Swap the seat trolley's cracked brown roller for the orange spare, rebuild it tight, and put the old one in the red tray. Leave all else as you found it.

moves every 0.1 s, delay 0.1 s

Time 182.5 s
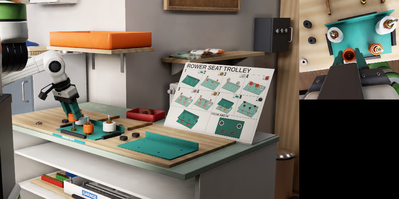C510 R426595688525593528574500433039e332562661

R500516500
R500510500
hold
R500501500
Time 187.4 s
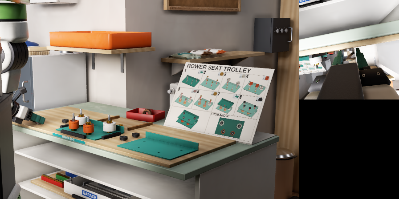C510 R384605723560547565426500568042e363613612

R500500499500500500472
hold
hold
hold
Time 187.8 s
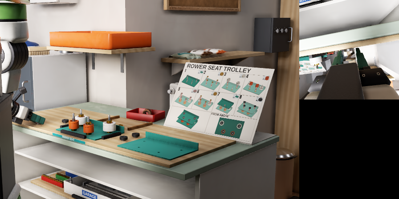C510 R384605723560547565426500568042e363613612

hold
hold
hold
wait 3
R500495500500500501500
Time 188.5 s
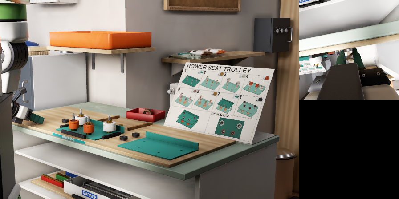C510 R384605723560547565426500568027e363613612

R500489501502502503500
R502485502509506513500
R503485502516511524500
R505488503522517535500e483493504
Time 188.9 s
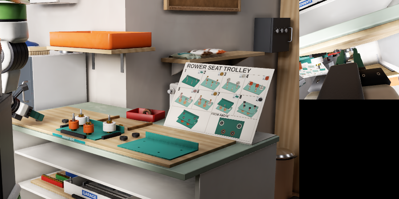C510 R384601723558549566431485571027e360612613

R505491504526522542500e479491504
R506493505527525546500e476489505
R506493505526526547500e474487507
R505494504524527547500e471484507
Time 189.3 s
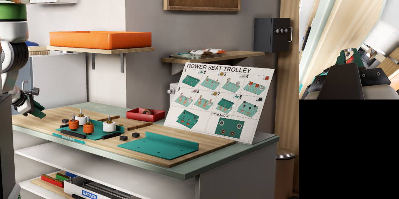C510 R386597725547556568482430569027e352609615

R504496503524528547500e470482505
R501500502525530544500e472484498
R499504502526531541500
R497507501526532540500e473484487
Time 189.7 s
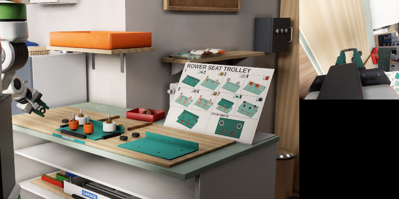C510 R387596727538558572556423532027e340602616

R497509500527531540500e470480487
R496510500527530540500
R496510500527528539500
R497509500522523532500
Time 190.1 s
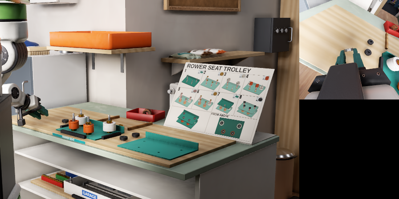C510 R386600727539551576591467475027e329594611

R498510500516516523500
R499509500508509512500
R500507499503503504500
hold
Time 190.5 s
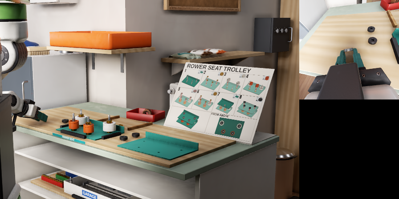C510 R385604727541547578588499453027e321587610

R500501500
hold
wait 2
R500499500500500501515
hold
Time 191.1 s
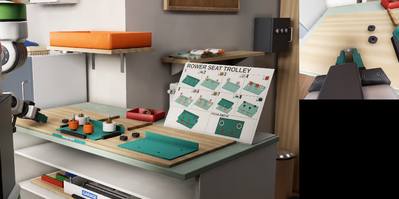C510 R385605727541547578589500454027e321587609

R500499500500500500500
hold
hold
hold
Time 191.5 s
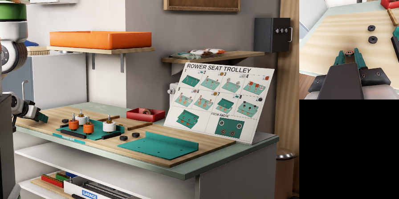C510 R385605727541547578589500454038e321587610

hold
hold
R500494500499500500500
R500489499497499499500
R500487499489495497500
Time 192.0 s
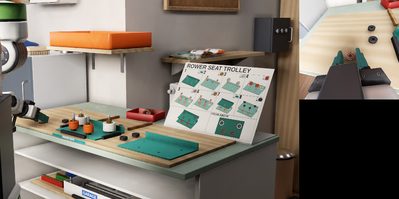C510 R385605727541547578589500454042e321587610

R500489499479490494500
R501494499470484492500e499486541
R499499498465479492500e499478550
R499500498464476494500
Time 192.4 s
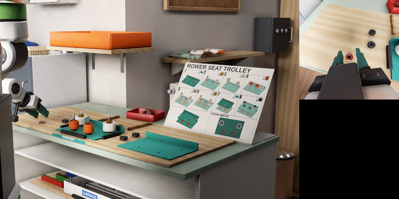C510 R385600727537560571592486464042e320584620

R499501498465473496500
R500502499467471499500e511472555
R500502499468470501500
R500501499469469504500
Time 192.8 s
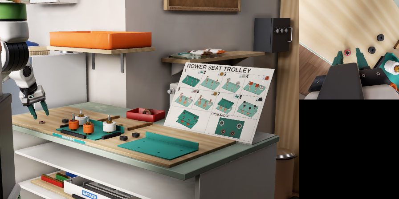C510 R385600726520590539594472517042e323573642

R500501499472470506500e521470547
R501500500479476507500e514468536
R500500500486483506500e508472524
R500499500493491503500
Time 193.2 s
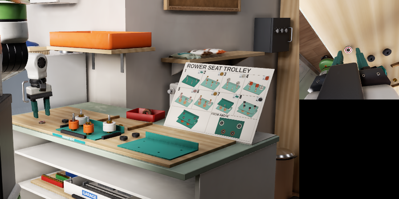C510 R385601726503600506579494561042e331561661

hold
R499500499
hold
hold
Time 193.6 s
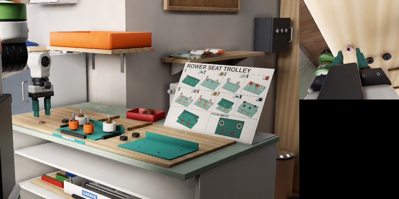C510 R385601726500600500574500567042e332557664

hold
R500507500e498496500
R500513500e496493500
R500515500e498498499
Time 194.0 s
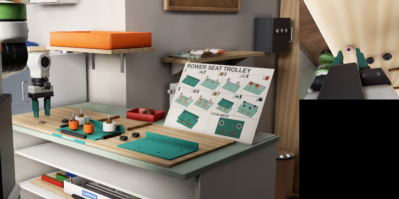C510 R385602726500600500574500567042e332557664

R501514500e500504498
R501509500
R500503499
hold
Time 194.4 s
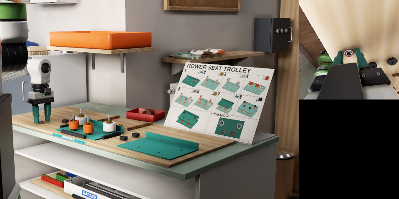C510 R385607726500600500574500567042e331557663

R500499499500500500472
hold
hold
R500500500
hold
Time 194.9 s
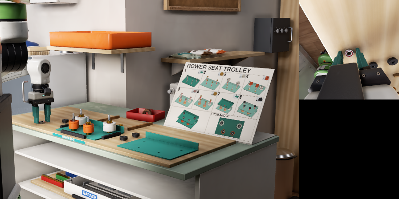C510 R385607726500600500574500567040e331557663

hold
hold
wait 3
R500493500
R500483500
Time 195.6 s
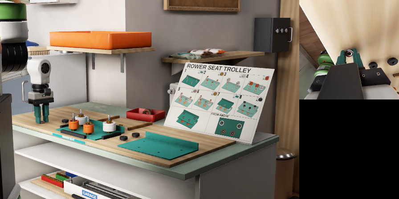C510 R385607726500600500574500567025e331557663

R500468500e497481506
R501457499e494466509
R507455494e494461509
R515462487e496464507
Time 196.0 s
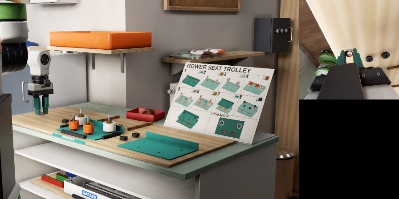C510 R385596726500600500574500567025e330550665

R527475475e500476506
R537487465e502480506
R544496458e508489509
R546498457e514496512
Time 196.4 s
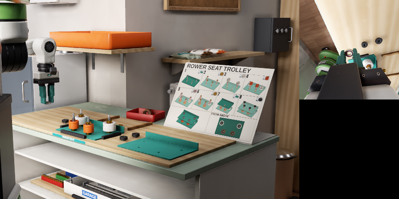C510 R393585718500600500574500567025e329538668

R546500456
R545500457
R542503460
R537505466
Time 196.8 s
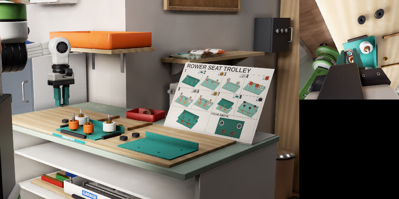C510 R414584698500600501574500567025e336538673

R525507477
R513507488e510502505
hold
R501501499
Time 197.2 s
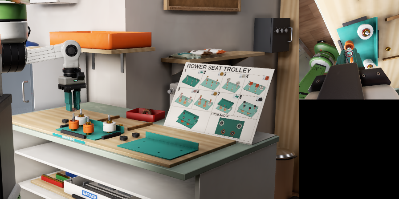C510 R425587687500600500574500567025e344541678

hold
hold
hold
R500502500
R500505500
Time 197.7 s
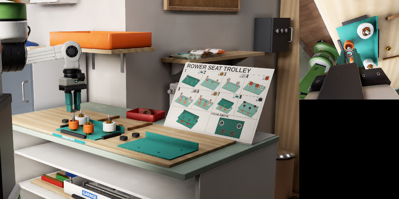C510 R425587687500600500574500567025e344540678

R500509500
R500513500
R500516500
R499517500
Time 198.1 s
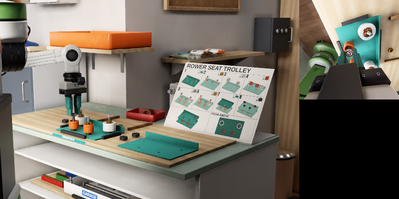C510 R425591687500600500574500567025e344543677

R500513500
R500508500
R500503500
hold
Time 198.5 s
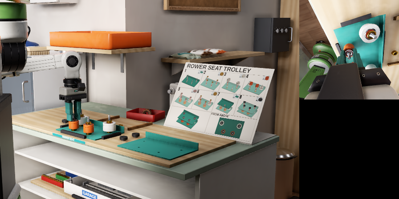C510 R425597687500600500574500567025e343546676

hold
R500500500500500500510
R500499500500500500509
hold
hold
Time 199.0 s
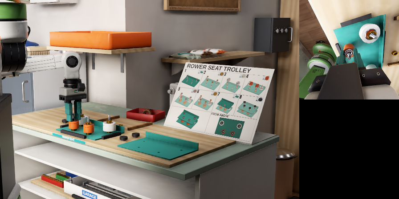C510 R425597687500600500574500567032e343546676

hold
hold
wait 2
R500494500
R500487500
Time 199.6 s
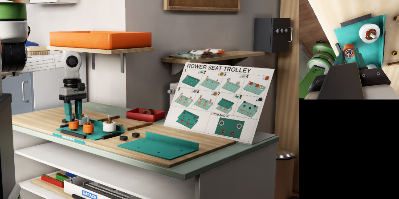C510 R425597687500600500574500567034e343546676

R501482499500499500500
R501481500e501487504
R501485500
R503490502
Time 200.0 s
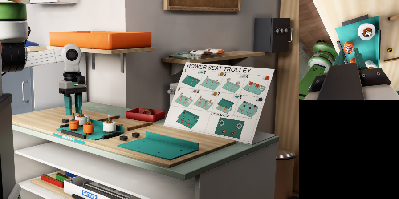C510 R425590688500600500574500568034e344543677

R515493506500499500500
R529493512500498500500
R544494518500498500500
R552496523500498500503e553490522
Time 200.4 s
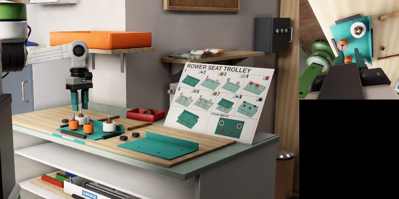C510 R433587691500600500572500569034e350540681

R556499524500498500500
R557501524501497500504
R555505523501497500500
R550509521501498500500e549499506
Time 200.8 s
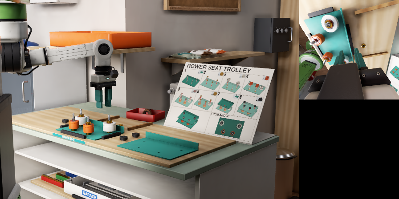C510 R457586701500600500570501572037e373538689

R535520516501498500500e535504502
R520529510e520511499
R508530504500499499500e508514498
R502523501e501512498
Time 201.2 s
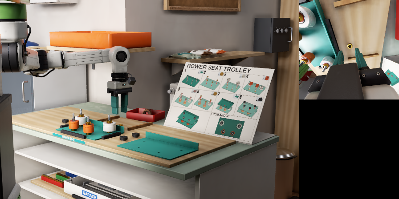C510 R469594706499600500568501573038e389539690

R500512500
hold
R500500500
hold
hold
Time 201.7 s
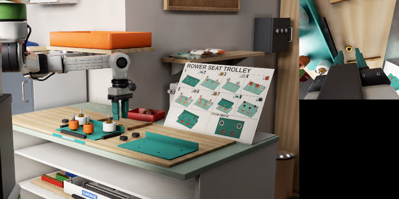C510 R470600706500600500568500574038e389543689

R500504500
R500509500
R501514500
R501516500
R500514500
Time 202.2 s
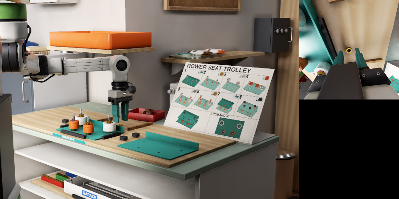C510 R470602707500600500568500574038e389545689

R500509500
R500504500
hold
hold
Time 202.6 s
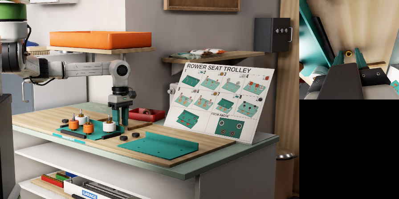C510 R470608707500600500568500574038e389547688

R500499500500500500471
hold
hold
R500500499
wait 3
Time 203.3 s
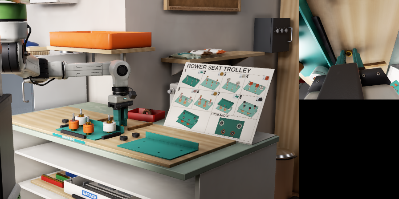C510 R470608706500600500568500574021e389547688

hold
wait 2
R500492500
R500482500
R500465500e499481504
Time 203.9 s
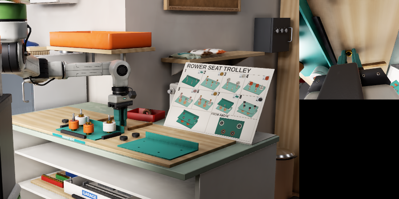C510 R470608706500600500568500574020e389547688

R498453499e497474505
R488453494e488475504
R475463489
R458478482
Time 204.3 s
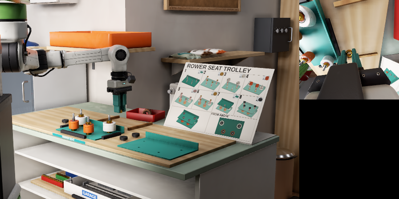C510 R468590706500600500568500574020e387538690

R445490476e445502492
R438497473e439504487
R438500472e438505482
R442503474e443496480
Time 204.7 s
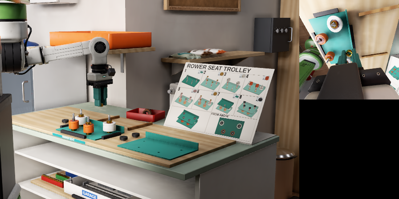C510 R447584697501600500568499573020e366537687

R449505477e449489479
R465507483
R481508491
R493506497
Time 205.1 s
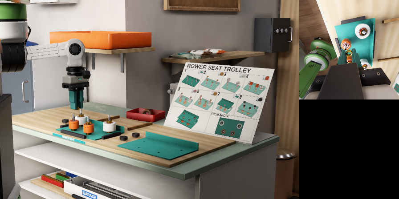C510 R427586688500600500568500574020e345535679

R498502499
hold
hold
R500502500
R500504501
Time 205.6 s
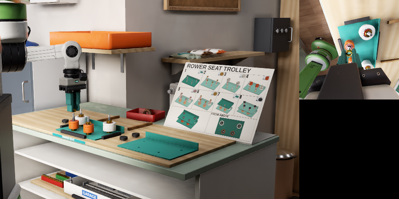C510 R425587687500600500568500574020e343537678

R500509501
R500513500
R500515500
R500515500
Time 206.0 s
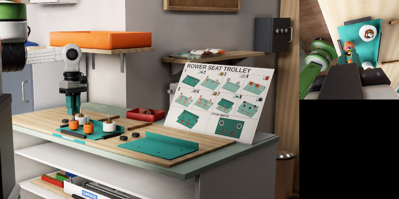C510 R425591687500600500568500573020e343539678

R500512500
R500507500
R500503500
hold
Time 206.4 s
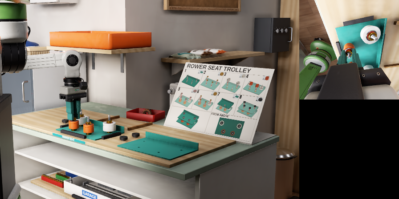C510 R425596687500600500568500574020e343542677

hold
hold
R500500500500500500512
hold
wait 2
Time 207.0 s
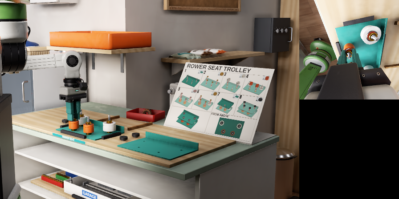C510 R425596687500600499568500574022e343542677

hold
hold
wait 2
R500492500
R502485499e501489503
